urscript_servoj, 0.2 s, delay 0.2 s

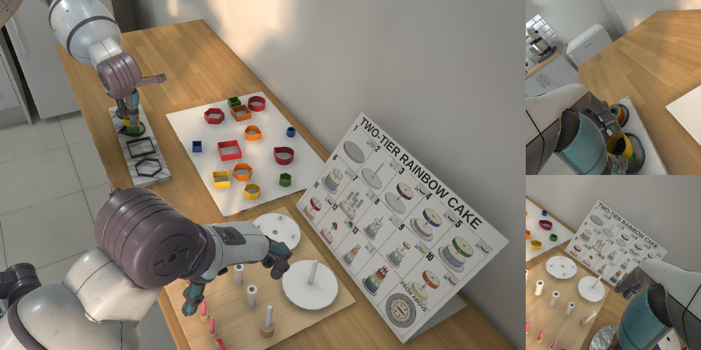R joints 132 100 -59 114 -85 87 -165, 518 -584 1127, 0 0 -100, 100 0 0, 119, tips 21 -14 152, 30 130 154, 6 130 155. L joints 155 34 -113 123 98 -110 167, 597 153 930, 1 3 -100, -9 -100 -3, 33, tips 23 -31 153, 34 -87 155, 9 -81 153. Torso joints 281. Base. Camera 339 -887 1711, 42 58 -70, 84 -54 6
servoj([2.2966, 1.7456, -1.0359, 1.9923, -1.4917, 1.5252, -2.8719]) # right
rq_move(0) # right
set_thumb([0.021, -0.014, 0.152]) # right
set_index([0.030, 0.130, 0.154]) # right
set_middle([0.006, 0.130, 0.155]) # right
servoj([2.6969, 0.5866, -1.9756, 2.1507, 1.7090, -1.9161, 2.9121]) # left
rq_move(185) # left
set_thumb([0.023, -0.031, 0.153]) # left
set_index([0.034, -0.087, 0.155]) # left
set_middle([0.009, -0.081, 0.153]) # left
set_torso([0.281])
set_base([0.000, 0.000, 0.0000])

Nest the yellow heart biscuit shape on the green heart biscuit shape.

servoj([2.6811, 0.5839, -1.9830, 2.1510, 1.6984, -1.9086, 2.9276]) # left
rq_move(216) # left
set_thumb([0.025, -0.040, 0.151]) # left
set_index([0.033, -0.079, 0.154]) # left
